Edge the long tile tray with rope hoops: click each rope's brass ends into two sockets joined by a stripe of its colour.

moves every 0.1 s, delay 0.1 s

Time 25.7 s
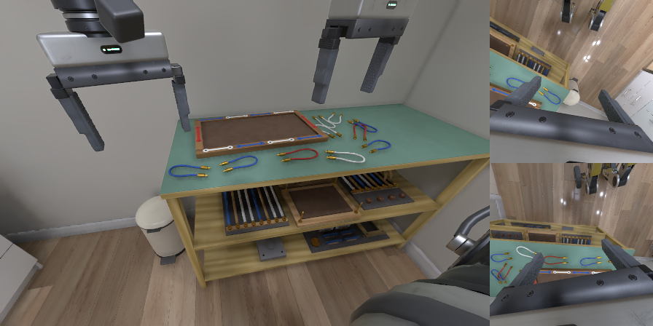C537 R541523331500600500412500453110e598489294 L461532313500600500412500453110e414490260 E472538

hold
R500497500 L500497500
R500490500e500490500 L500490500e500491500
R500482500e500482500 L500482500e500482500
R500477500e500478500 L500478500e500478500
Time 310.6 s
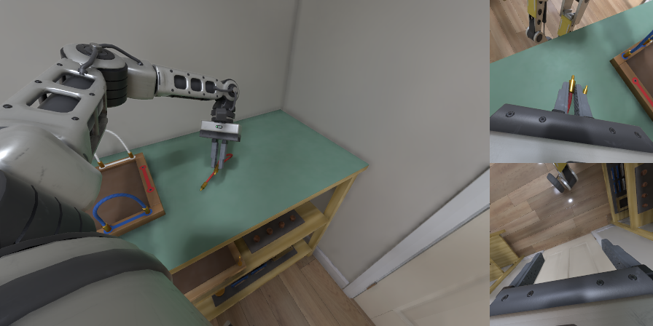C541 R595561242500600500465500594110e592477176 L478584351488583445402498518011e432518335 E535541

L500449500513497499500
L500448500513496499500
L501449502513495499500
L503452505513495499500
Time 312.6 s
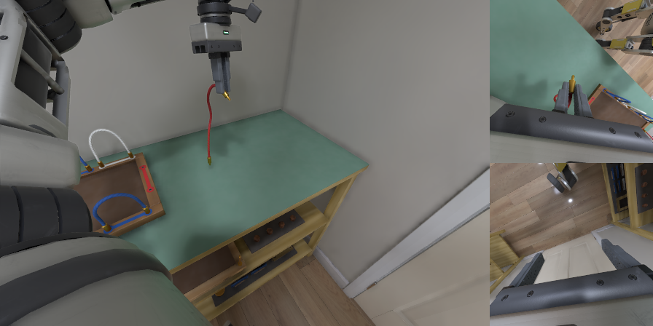C541 R595561242500600500465500594110e592476176 L485539365506598482457486411011e429498328 E535541

L500500500498465507500
L500500500498472505500
L500499500499483503500
hold
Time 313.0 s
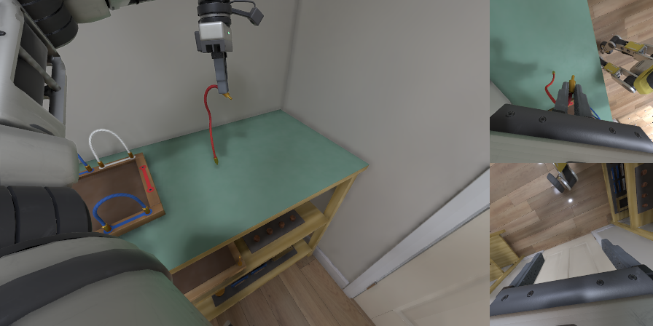C541 R595561242500600500465500594110e592476176 L485539365506598482495482402011e429497327 E535541

L500500500
hold
hold
B500500501
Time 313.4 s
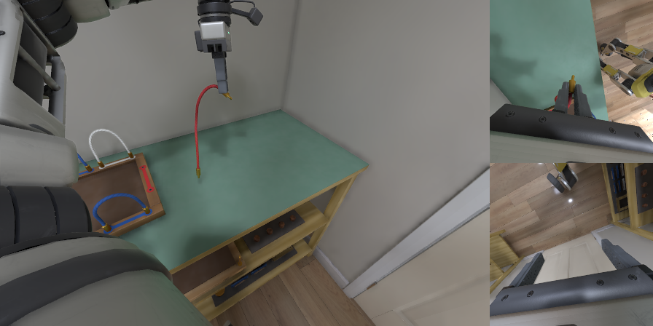C541 R595561242500600500465500594110e592477176 L485539365506598482498482402011e429497327 E535541

B500500508
B500500519
L499500500 B500500532
B500500542
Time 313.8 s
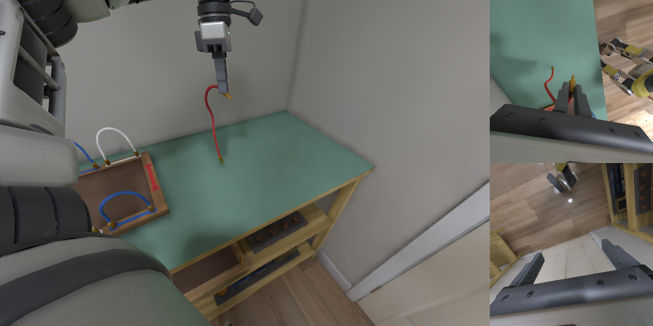C541 R595561242500600500465500594110e592477176 L485539365506598482497482402011e429497327 E535541

R499500501 L499500500 B500500552
L499500500 B500500560
B500500567
L499500500 B500500572
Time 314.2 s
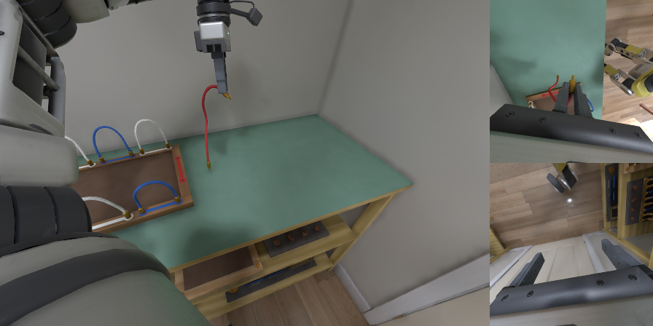C541 R595561242500600500465500594110e592476176 L485539365506598482497482402011e428497327 E535541

B500500576
B500500579
B500500579
B500500577
